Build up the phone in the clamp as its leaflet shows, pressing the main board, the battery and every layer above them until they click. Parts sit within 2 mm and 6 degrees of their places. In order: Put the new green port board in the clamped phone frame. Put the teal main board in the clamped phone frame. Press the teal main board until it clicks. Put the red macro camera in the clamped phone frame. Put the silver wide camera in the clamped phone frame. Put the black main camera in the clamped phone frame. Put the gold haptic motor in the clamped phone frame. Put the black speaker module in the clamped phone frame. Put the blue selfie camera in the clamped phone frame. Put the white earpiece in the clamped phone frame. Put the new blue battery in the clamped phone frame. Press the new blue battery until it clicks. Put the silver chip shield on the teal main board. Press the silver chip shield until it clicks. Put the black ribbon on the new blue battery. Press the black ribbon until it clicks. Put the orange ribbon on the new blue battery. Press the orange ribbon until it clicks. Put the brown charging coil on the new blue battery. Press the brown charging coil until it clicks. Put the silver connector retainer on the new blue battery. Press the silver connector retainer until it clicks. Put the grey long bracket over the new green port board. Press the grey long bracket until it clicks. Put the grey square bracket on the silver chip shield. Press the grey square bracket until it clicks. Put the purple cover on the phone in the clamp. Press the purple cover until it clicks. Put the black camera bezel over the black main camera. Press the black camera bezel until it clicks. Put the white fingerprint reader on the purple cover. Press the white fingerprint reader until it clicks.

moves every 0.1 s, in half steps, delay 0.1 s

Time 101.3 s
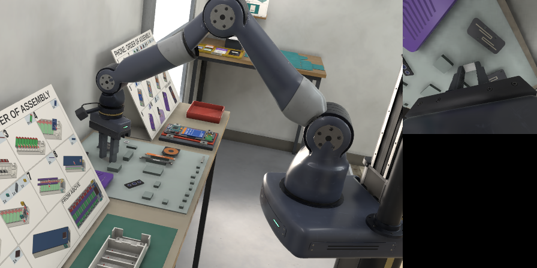C523 R454645532500600500419500559026e520534517

R500502500500500500497
hold
R503502501500500500497
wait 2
R507476503500506500500
R513452508500514500500
R538446528500532500500
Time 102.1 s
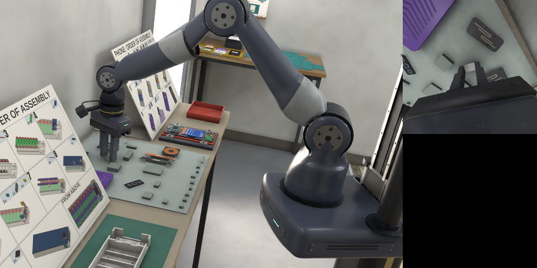C523 R455640533500600500422500563026e522531517

R565460546500550500500
R580474557500558500500
R583490562500558500500
R584498567500560500500
R580498569500560500500
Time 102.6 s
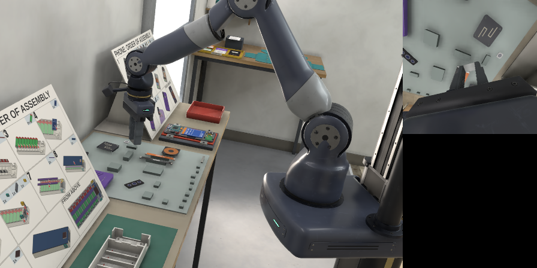C523 R475634548500600499464500593026e535520523

R574498573500558500500
R564500580502556499500
R551500591502556499500
R541500593500550500500
R536498596500530500500
